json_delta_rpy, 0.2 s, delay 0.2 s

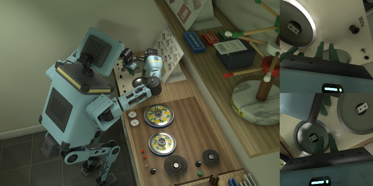R 567 -61 104, -19 26 -95, 75 66 3, 18. L 518 20 91, 16 2 -99, -13 99 0, 18. Base. Camera -436 -1219 1420, 45 55 -70, 73 -68 -6

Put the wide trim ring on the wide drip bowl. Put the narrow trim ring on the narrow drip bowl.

{"base": {"forward": -3.0, "left": -6.1, "turn_left": -1.9}}
